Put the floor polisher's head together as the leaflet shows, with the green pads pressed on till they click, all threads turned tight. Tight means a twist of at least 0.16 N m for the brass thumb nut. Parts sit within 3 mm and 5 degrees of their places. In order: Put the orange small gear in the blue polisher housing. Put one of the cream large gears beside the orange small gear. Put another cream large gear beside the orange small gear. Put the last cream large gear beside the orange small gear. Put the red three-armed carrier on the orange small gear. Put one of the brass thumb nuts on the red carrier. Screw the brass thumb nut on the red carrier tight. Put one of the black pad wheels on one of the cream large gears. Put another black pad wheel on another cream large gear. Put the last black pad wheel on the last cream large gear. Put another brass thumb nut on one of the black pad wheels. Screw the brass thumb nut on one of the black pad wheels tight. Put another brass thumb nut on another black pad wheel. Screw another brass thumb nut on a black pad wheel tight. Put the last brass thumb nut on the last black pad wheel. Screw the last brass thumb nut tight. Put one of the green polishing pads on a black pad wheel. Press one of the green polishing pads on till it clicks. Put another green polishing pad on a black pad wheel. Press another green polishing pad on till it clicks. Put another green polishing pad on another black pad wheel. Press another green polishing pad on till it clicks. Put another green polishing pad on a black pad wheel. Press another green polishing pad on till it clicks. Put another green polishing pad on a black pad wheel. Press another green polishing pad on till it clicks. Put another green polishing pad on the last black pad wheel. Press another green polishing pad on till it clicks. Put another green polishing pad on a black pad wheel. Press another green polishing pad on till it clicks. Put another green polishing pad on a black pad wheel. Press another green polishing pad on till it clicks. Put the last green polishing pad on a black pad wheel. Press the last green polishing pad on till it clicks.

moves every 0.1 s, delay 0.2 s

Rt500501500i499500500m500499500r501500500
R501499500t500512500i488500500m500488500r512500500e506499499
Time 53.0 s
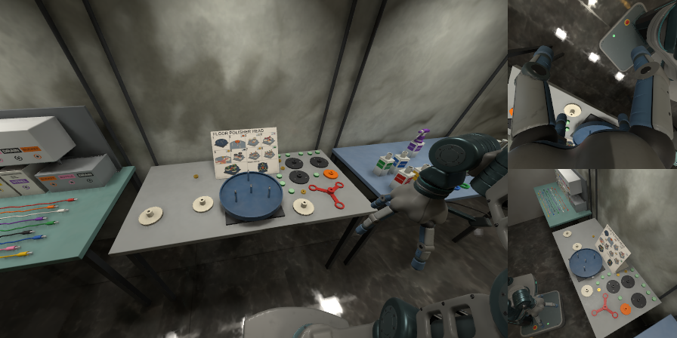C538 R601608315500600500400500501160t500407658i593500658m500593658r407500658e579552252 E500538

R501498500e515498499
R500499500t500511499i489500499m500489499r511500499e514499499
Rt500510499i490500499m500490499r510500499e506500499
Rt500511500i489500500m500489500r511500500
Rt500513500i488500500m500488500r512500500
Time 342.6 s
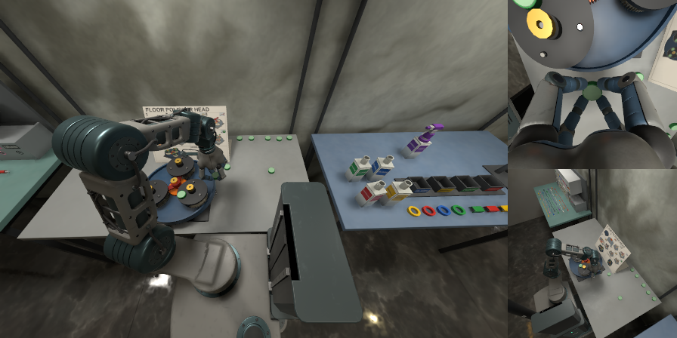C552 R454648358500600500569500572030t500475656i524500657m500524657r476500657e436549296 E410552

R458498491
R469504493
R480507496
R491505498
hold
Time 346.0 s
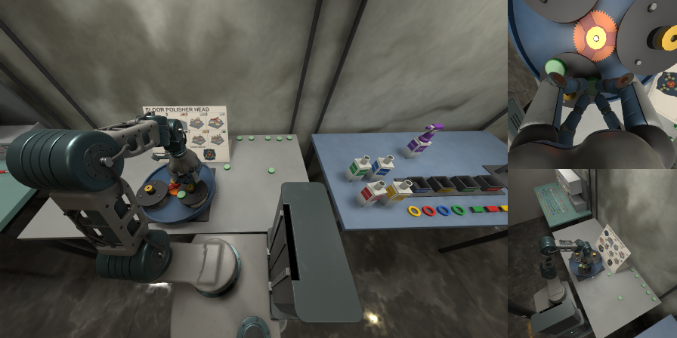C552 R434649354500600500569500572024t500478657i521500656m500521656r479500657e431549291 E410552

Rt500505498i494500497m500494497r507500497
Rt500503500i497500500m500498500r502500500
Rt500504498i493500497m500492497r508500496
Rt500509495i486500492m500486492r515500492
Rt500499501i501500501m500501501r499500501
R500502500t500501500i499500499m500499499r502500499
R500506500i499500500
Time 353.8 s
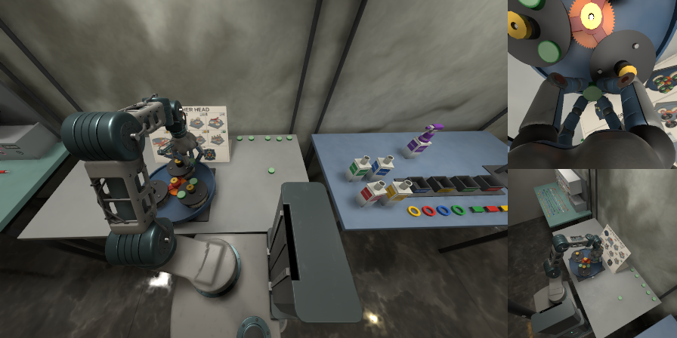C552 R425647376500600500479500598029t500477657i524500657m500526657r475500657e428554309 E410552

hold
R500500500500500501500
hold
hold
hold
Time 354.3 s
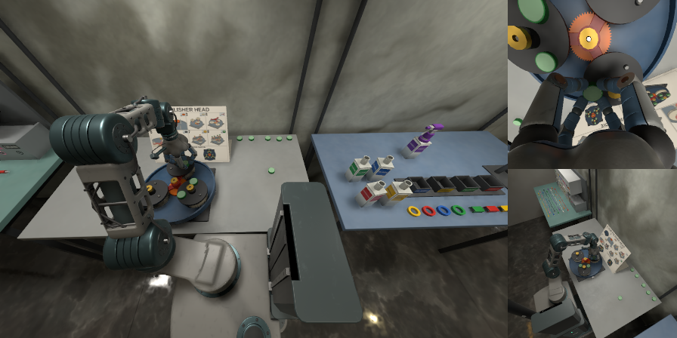C552 R421648374500600500472500596029t500477657i524500657m500526657r475500657e427554309 E410552

hold
R500506499
R500511499
R500512499
R500510500
R500507499
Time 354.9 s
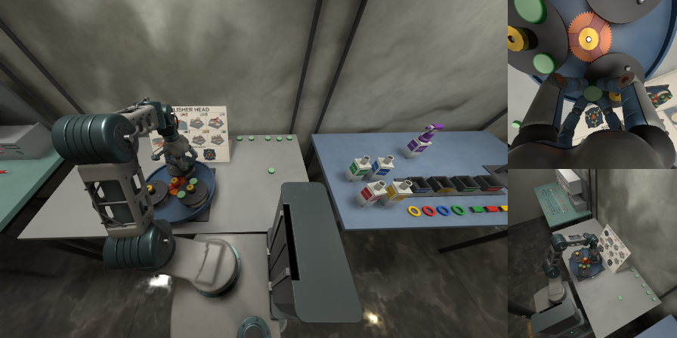C552 R422651374500600500472500596029t500477657i524500657m500526657r475500657e427555310 E410552

R500504500
R500502500
hold
hold
hold
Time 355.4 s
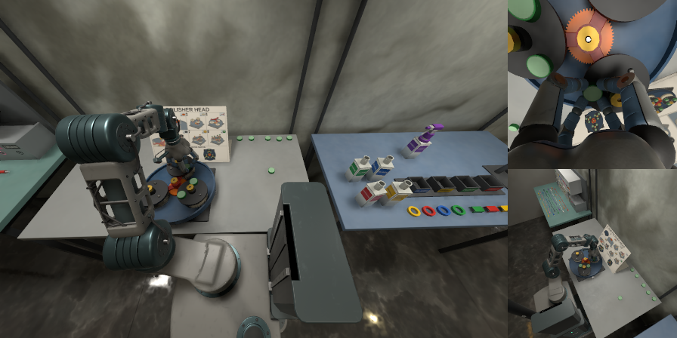C552 R422654374500600500472500596029t500477657i524500657m500526657r475500657e427555311 E410552

R500500500t500507497i488500495m500488495r511500495
R500501500t500499500i499500500m500499500r499500500
Rt500498500i502500500m500502500r498500500
R500500500t500496500i504500500m500504500r496500500
R500496500t500493500i508500500m500507500r494500500
R500493500t500499500i500500499m500500499r499500500
R500490500t500505499i492500497m500492498r507500498
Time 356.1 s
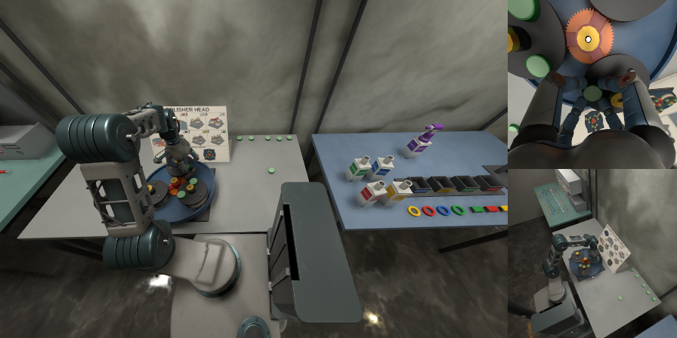C552 R422653374500600500472500596039t500472657i528500658m500530658r471500657e427555310 E410552

R500490501t500504500i496500500m500495500r504500500
R500493501t500501500i499500500m500499500r501500500
Rt500505498i493500497m500493497r508500497
Rt500499500i501500500m500501500r499500500
Rt500503499i495500498m500494498r505500498
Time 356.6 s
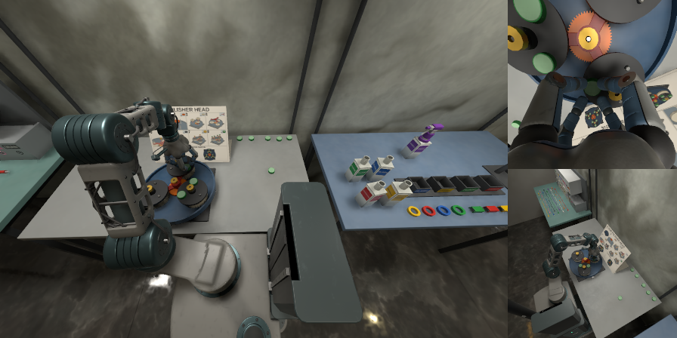C552 R421649374500600500472500596031t500475657i524500656m500525656r475500656e427554309 E410552

Rt500501502i500500502m500500502r500500502
Rt500509501i492500502m500492502r508500502
Rt500510501i492500502m500492502r508500502
Rt500505500i497500501m500491501r509500501
Rt500504500i495500500r505500500
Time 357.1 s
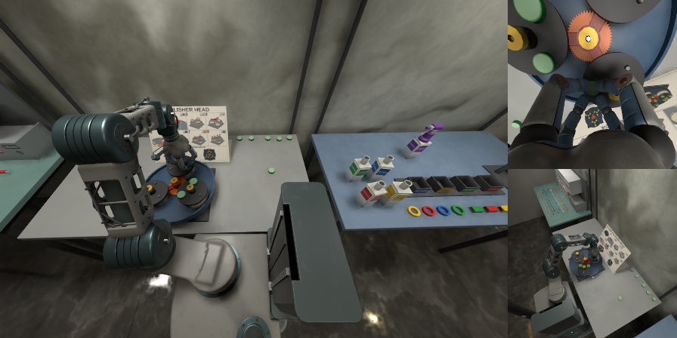C552 R421650374500600500472500596016t500483658i517500658m500518658r482500658e427554309 E410552

Rt500504498i494500497m500494497r506500497
Rt500510495i485500492m500487492r513500492
R500501500t500502499i496500498m500495498r505500498
R500504500t500501500
R500507500
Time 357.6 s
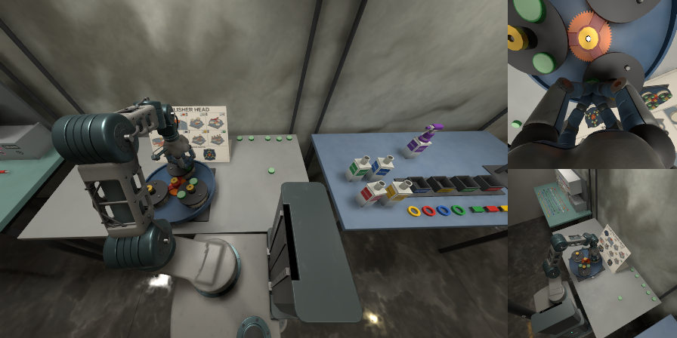C552 R421650374500600500472500596002t500489656i511500656m500511656r489500656e427554309 E410552

R500509500
R500511499t500499501i501500501m500502501r499500501e499505501
R500514499
R500517499m500503501
R500517500
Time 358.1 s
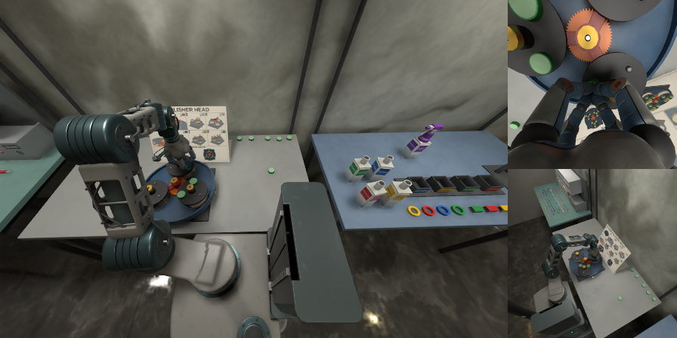C552 R421651375499600501472499596003t500488657i512500656m500511656r488500657e427555310 E410552

R500517500499500499500i501500502m500503502
Ri501500501m500502501
Rt500502499i497500498m500497498r504500498
R500516500t500505497i492500496m500492496r509500495
R500507500t500507497i490500495m500490495r511500494
R501498500t500507496i488500494m500488494r512500493
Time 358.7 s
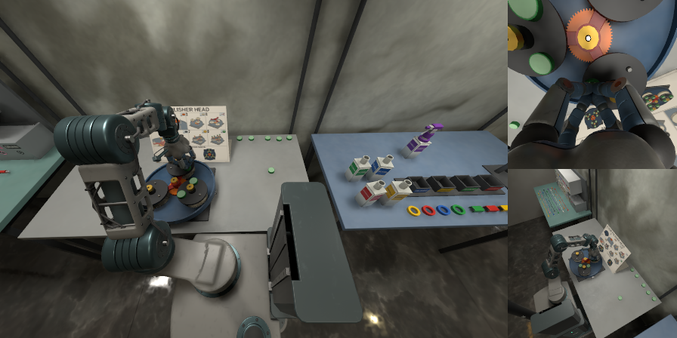C552 R421651375499600501472499596003t500488656i512500656m500511656r488500656e427555311 E410552

R507491500t500499499i497500497m500497497r504500497
R515488501t500486501i512500501m500513501r488500501
R529493504t500478502i522500502m500523502r478500502
R541499506t500492503i507500503m500508503r493500503
R549503507t500509501i496500501m500497501r503500501
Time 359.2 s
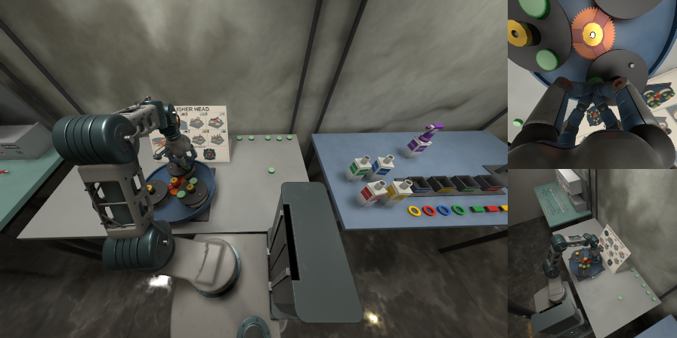C552 R426648375500600500472500596014t500482656i516500656m500515656r485500656e430554309 E410552

R553505507t500501500i502500500m500502500r498500500
R554507508t500488499i512500499m500512499r488500499
R554508508i514500500
R553508508m500509500
R553508507r496500500
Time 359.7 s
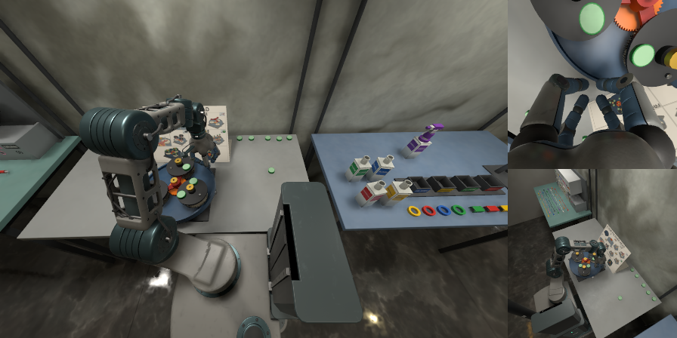C552 R453650378500600500472500596038t500471658i528500657m500529657r472500658e440555316 E410552

R554508507
R554509507
R554509508e526512517
R553509508
R553509507
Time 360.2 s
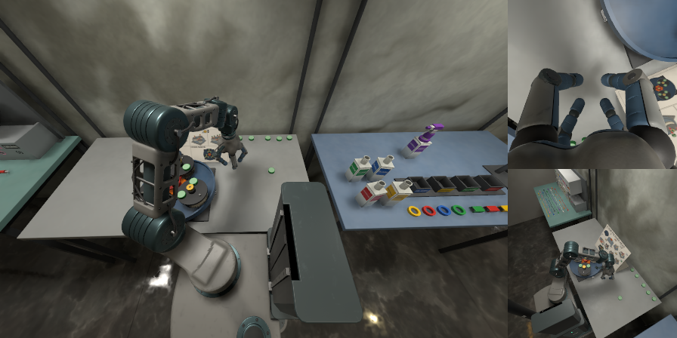C552 R482655382500600500472500596050t500465657i534500658m500534657r466500657e454559326 E410552

R553509508
R553509508
R552510507
R548515507
R541519506
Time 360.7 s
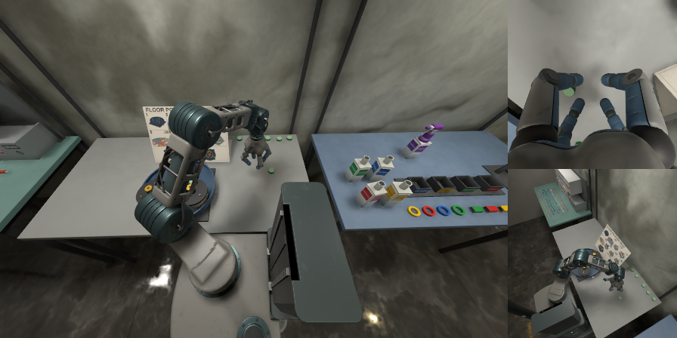C552 R510660386500600500472500596050t500465657i534500658m500534657r466500657e472566336 E410552

R527519504
R514517502
R504510500
R501504500
hold
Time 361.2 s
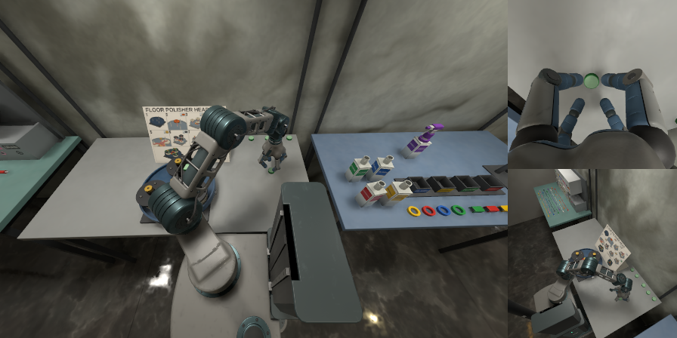C552 R526669388500600500472500596050t500465657i534500658m500534657r466500657e482573341 E410552

hold
hold
R500508500
R500517500
R500522500
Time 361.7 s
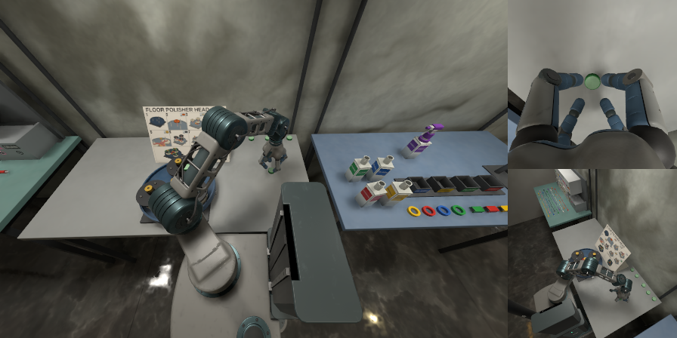C552 R526670388500600500472500596050t500465657i534500658m500534657r466500657e482573341 E410552

R500521500
R500515500
R500509500
hold
hold
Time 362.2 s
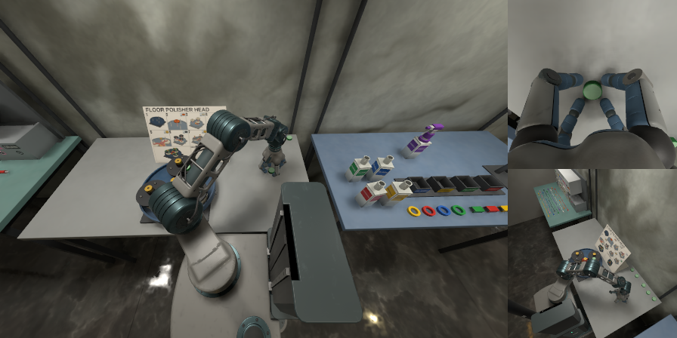C552 R526679388500600500472500596050t500465657i534500658m500534657r466500657e484577343 E410552

Rt500505500i495500500m500495500r505500500
hold
R500501500t500505500i495500500m500495500r505500500
Rt500505500i495500500m500495500r505500500
Rt500505500i495500500m500495500r505500500
Rt500505500i495500500m500495500r505500500
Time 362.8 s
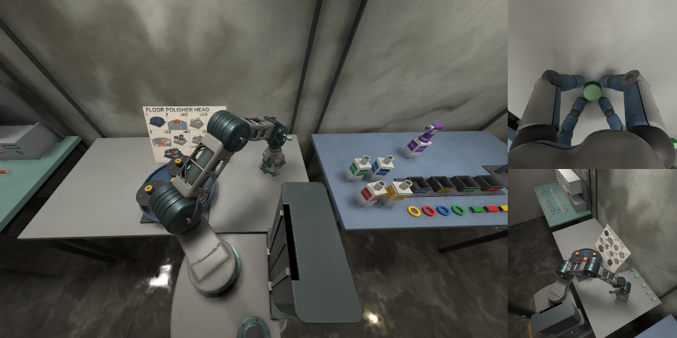C552 R526680388500600500472500596040t500471657i530500658m500530657r471500657e484577343 E410552

Rt500505500i495500500m500495500r505500500
Rt500503498i495500498m500496498r504500498
Rt500508496i487500494m500487494r512500494
Rt500513493i479500489m500479489r520500489
Rt500514493i477500488m500477488r522500488
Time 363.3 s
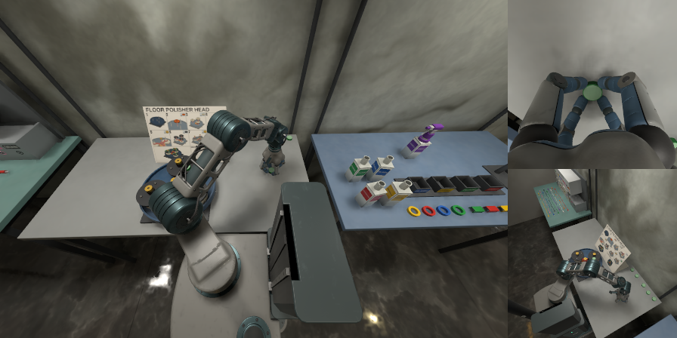C552 R526680388500600500472500596032t500475657i526500658m500526658r475500658e484577343 E410552

Ri478500489m500478489r521500490
Rt500513494r521500490
hold
hold
R497491500
R492482500500499500500
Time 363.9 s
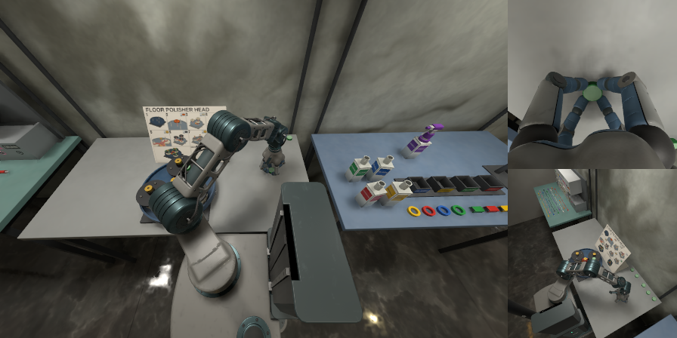C552 R526680388500600500472500596030t500476656i525500657m500525657r476500657e484577343 E410552

R478476500500497500500
R464476500500495500500
R454476501500494500500
R449478501500493500500
R447479501500493500500
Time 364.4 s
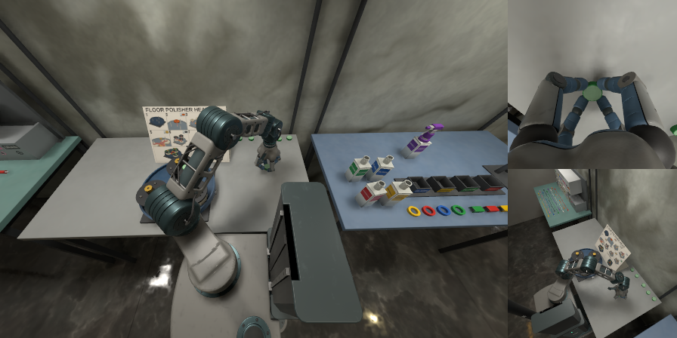C552 R515670388500600500467500594030t500476656i524500657m500525657r476500657e473569338 E410552

R447480500500493501500
R447481500499493501500
R446482501499493500500e468493486
R445482501500493500500
R446482500500493500500
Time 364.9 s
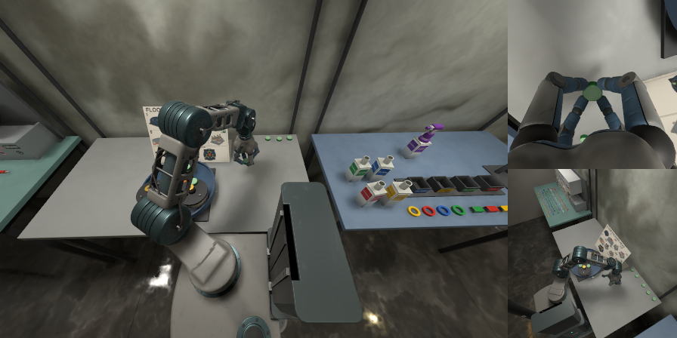C552 R487659389500600500455500589030t500476656i524500657m500525657r476500657e455562330 E410552

R447483501500493501500
R446483501499493501500
R446483501499493500500
R446483501500493500500
R446484501500493501500
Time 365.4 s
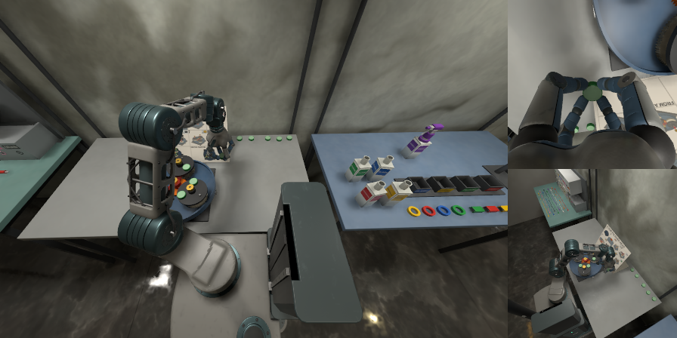C552 R458650390500600500444500583030t500476656i524500657m500525657r476500657e441558324 E410552

R445486501500493501500
R445489501500493500500
R445492501500494500500
R449499500500494500500
R457507501500494501500
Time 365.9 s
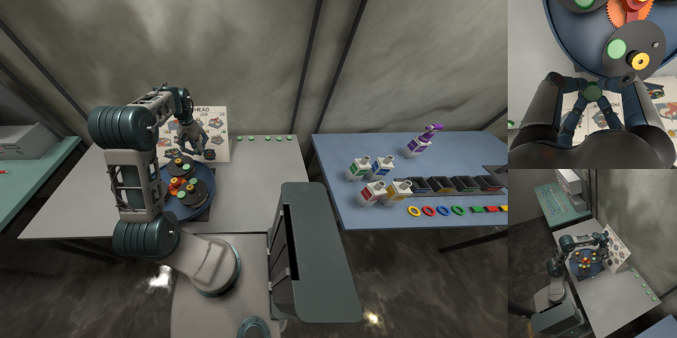C552 R428642390500600500434500575030t500476656i524500657m500525657r476500657e429558321 E410552

R471514501500495501500
R486517500
R496511500
R500504500
R500500500500499500500
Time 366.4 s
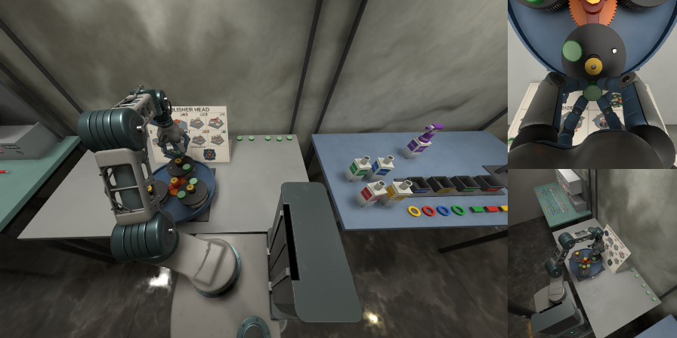C552 R412647391500600500428500570030t500476656i524500657m500525657r476500657e424561323 E410552

hold
hold
hold
hold
R501506500
R501512500
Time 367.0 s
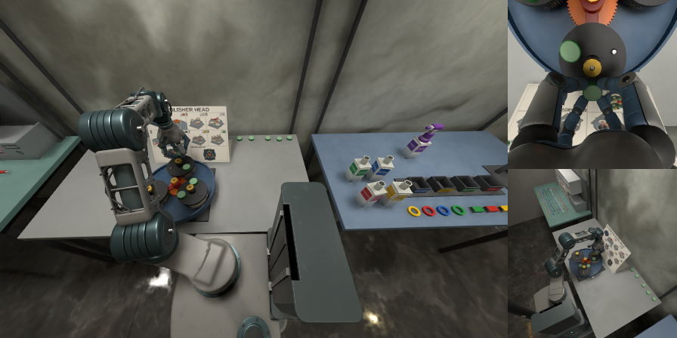C552 R412648391500600500428500569030t500476656i524500657m500525657r476500657e424561323 E410552

R501513500
R500510500
R500507500
R500504500
hold
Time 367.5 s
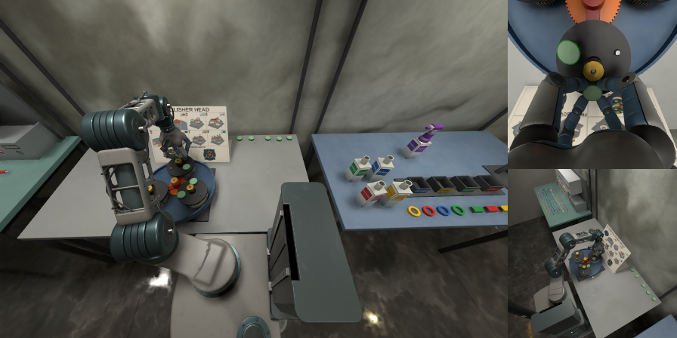C552 R412653391500600500428500569030t500476656i524500657m500525657r476500657e424562325 E410552

hold
hold
R499501500t500506498i488500495m500488495r511500495
Rt500499500i499500500m500499500r499500500
Rt500498500i502500500m500502500r498500500
Rt500496500i504500500m500504500r496500500
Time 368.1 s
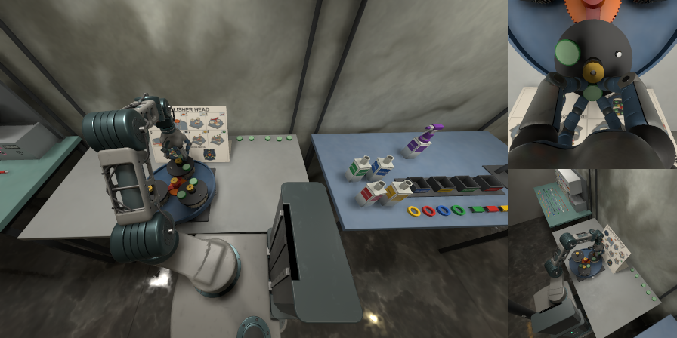C552 R412654391500600500428500569031t500475657i525500657m500525657r475500657e424563325 E410552

R500496500t500495500i506500500m500506500r495500500
R500493500t500501500i497500499m500497499r502500499
R500490500t500508497i486500495m500486495r513500495
R500490499t500503500i496500500m500496500r503500500
R500493500t500502500i496500499m500496499r503500499
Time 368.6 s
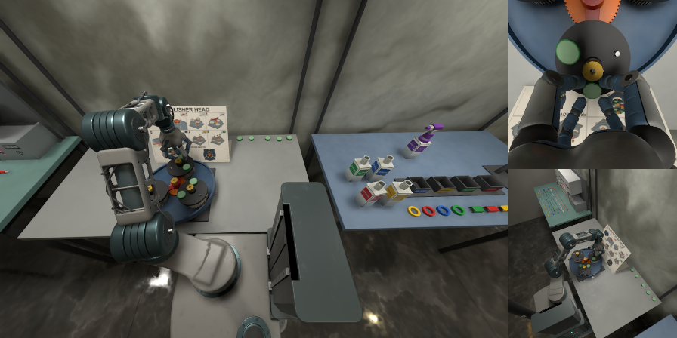C552 R412651391500600500428500569032t500474656i525500656m500525656r475500656e424562324 E410552

Rt500506498i491500496m500491496r509500497
Rt500499500i499500500m500499500r500500501
Rt500503499i494500498m500494498r505500498
Rt500505503i498500504m500498504r502500504
Rt500507502i495500503m500495503r506500503
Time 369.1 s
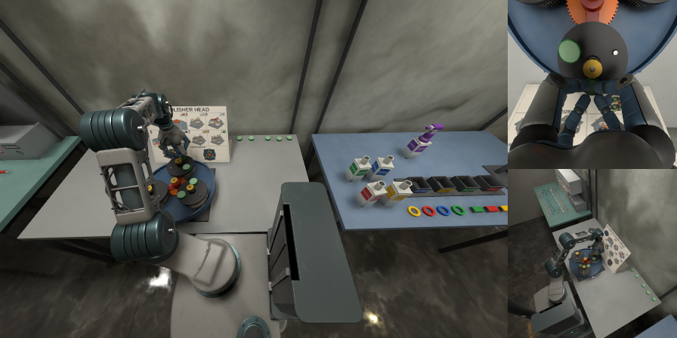C552 R412650391500600500428500569021t500477655i518500654m500518654r481500655e424561324 E410552

Rt500508502i501500503r505500503
Rt500505500i497500501
Rt500503498i495500498m500496498r505500498
Rt500508495i485500493m500487493r513500493
R500504499t500500501i499500500m500500501r501500500
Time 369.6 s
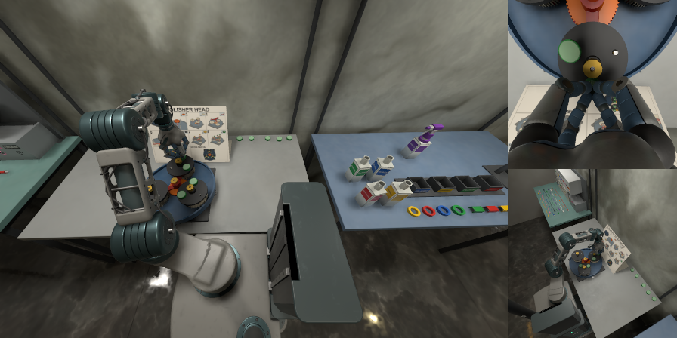C552 R412650391500600500428500569007t500487657i513500657m500513657r487500657e424561324 E410552

R500508499r499500501
R500510500t500499501
R500511500
R500515500
R500518500t500500501i501500501
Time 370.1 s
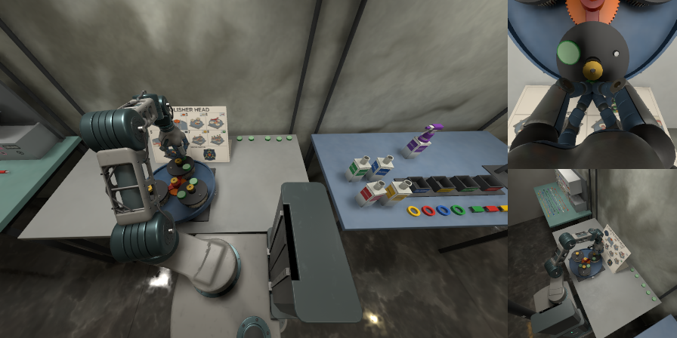C552 R412651391500600500428500569006t500488657i512500657m500512657r488500657e423562325 E410552

hold
Rt500499501
hold
Rt500499501
R500516501t500499502r499500501
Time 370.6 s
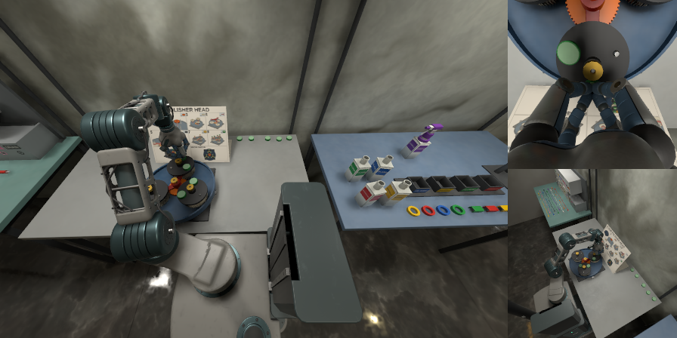C552 R411651391500600500428500569005t500488657i512500657m500512657r488500657e423562325 E410552

R500509501i502500502
R499500500t500492502i509500502m500508501r492500501
R498489497t500477501i524500501m500522500r478500500
R497478490t500473499i530500499m500522499r477500499
R493474478t500482499i518500499m500515499r485500499
R488477469t500495499i505500499e496487466
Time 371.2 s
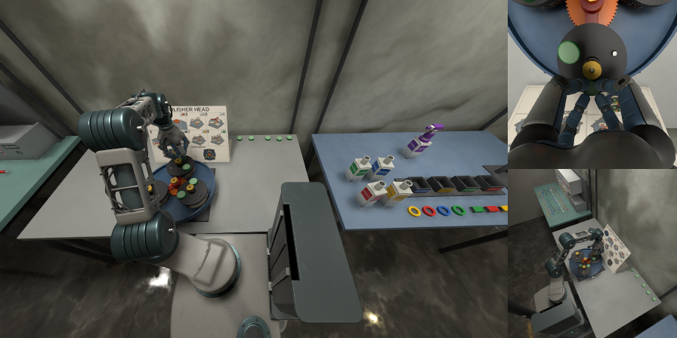C552 R411646389500600500428500569040t500469658i530500658m500528658r472500658e424560321 E410552

R486482465t500502500i498500500e495489464
R487486465i497500500
R490490473
R493493482t500501500
R497496491
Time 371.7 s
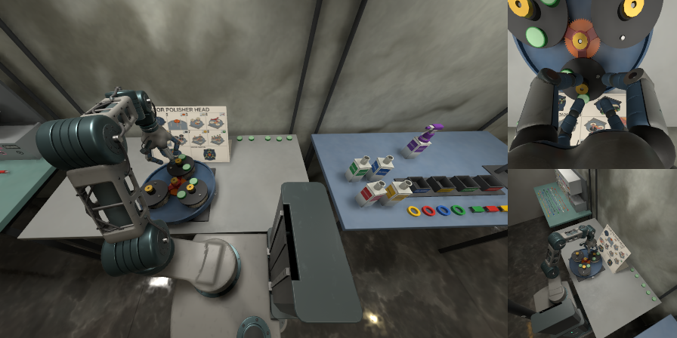C552 R405638372500600500428500569051t500465657i535500657m500535657r466500657e422554305 E410552

hold
hold
hold
hold
B500500496
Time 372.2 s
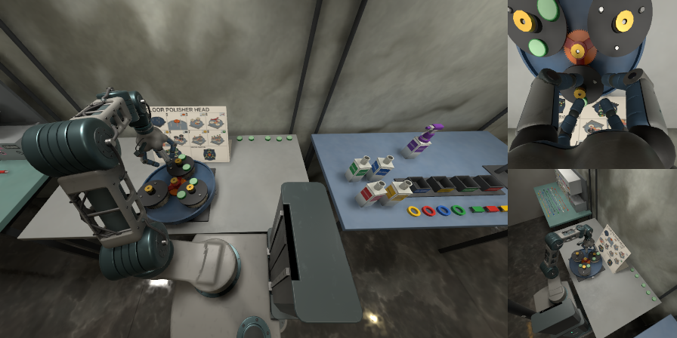C552 R404637370500600500428500569050t500466657i535500657m500535657r465500657e422553303 E410552

B500500489
B500500480
B500500471
B500500464
R501500501 B500500457
B500500451
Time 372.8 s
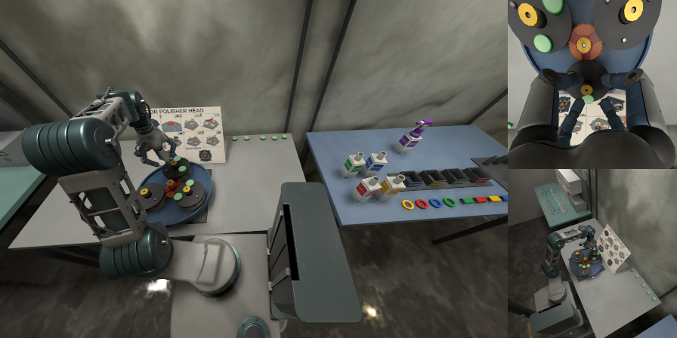C552 R404637370500600500428500569050t500466657i535500657m500535657r465500657e422553304 E410552

R501500501500501500500 B500500445
B500500439
B500500434
B500500430
B500500426
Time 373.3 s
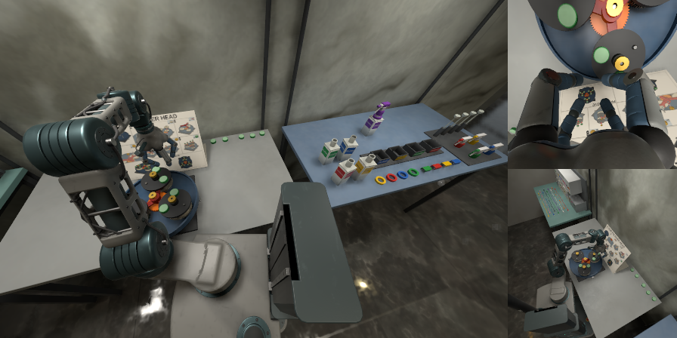C552 R404636370500600500428500570050t500466657i535500657m500535657r465500657e423553305 E410552

B500500423
B500500420
B500500419
B500500418
B500500418
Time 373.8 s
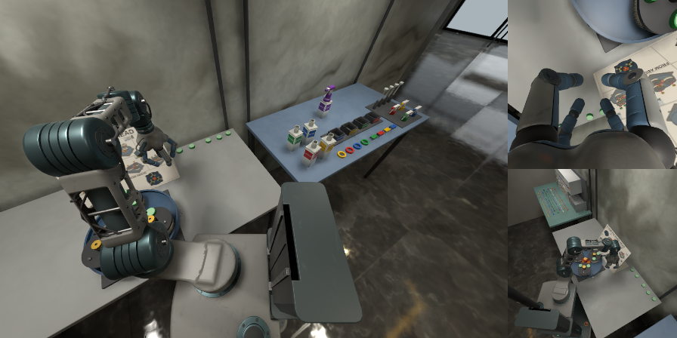C552 R404637370500600500428500570050t500466657i535500657m500535657r465500657e423553305 E410552

B500500419
B500500421
B500500423
B500500427
B500500431
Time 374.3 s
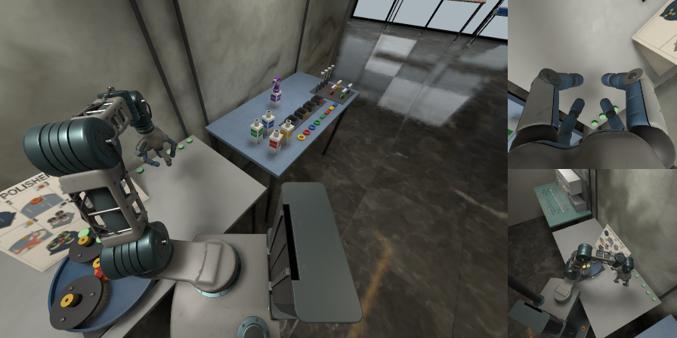C552 R404637370500600500428500570050t500466657i535500657m500535657r465500657e423553305 E410552

B500500436
B500500441
B500500447
B500500454
B500500461
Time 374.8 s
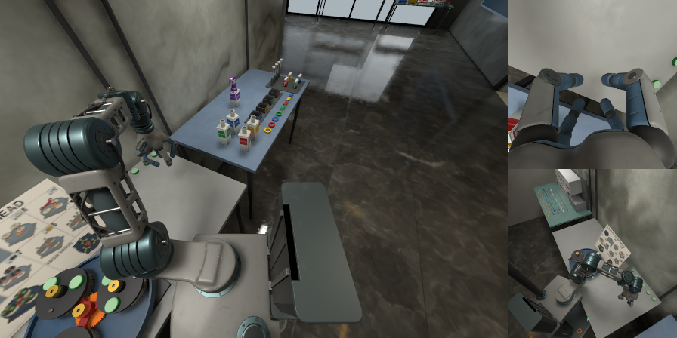C552 R404637370500600500428500570050t500466657i535500657m500535657r465500657e423553304 E410552

R499500499 B500500468
B500500475
B500500484
R499500499 B500500492
hold
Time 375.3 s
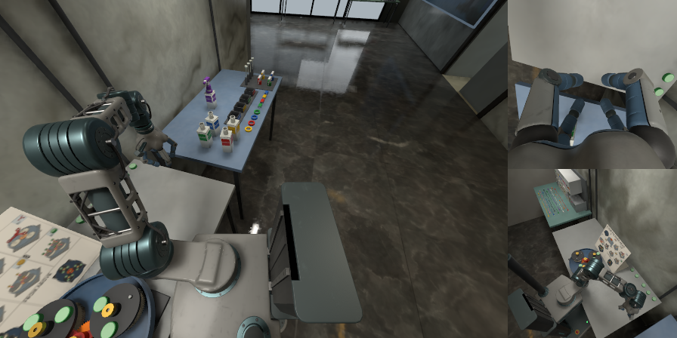C552 R404637370500600500428500570050t500466657i535500657m500535657r465500657e422553303 E410552

hold
hold
R496492498500501500500t500498500i502500500m500502500r498500500
R490483496500502500500
R477481491500502500500
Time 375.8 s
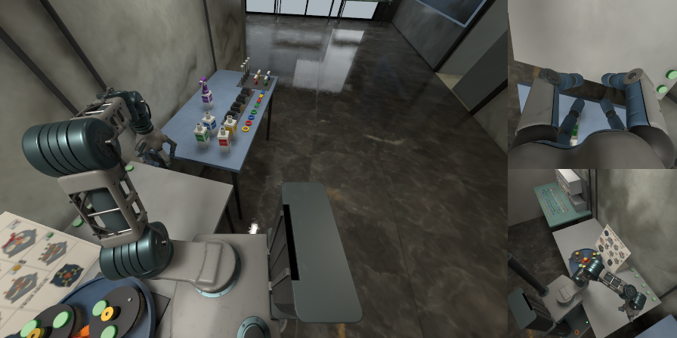C552 R404636370500600500429500570050t500466657i535500657m500535657r465500657e422553302 E410552

R466485486500503500500
R457496482500504500500
R453507480500504500500
R452515480500504500500
R453518481500504501500
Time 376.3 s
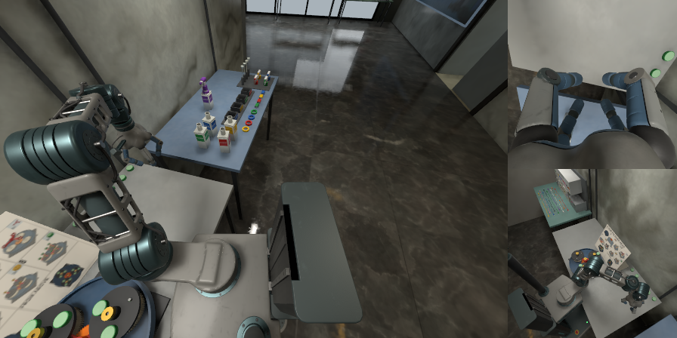C552 R388630363500600500433500574054t500464657i537500658m500536657r464500657e416553299 E410552

R454520482500504501500
R454521482500504501500
R454522481500504500500
R454522481500504500500
R455522481500504501500
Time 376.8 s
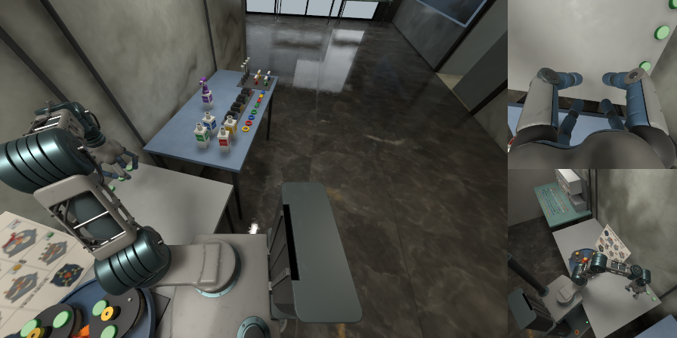C552 R362640353500600500439500579054t500464657i537500658m500536657r464500657e404559299 E410552

R455522482500504501500
R455523481501504501500
R455524481501504501500
R455524482500503501500
R456525483500503501500
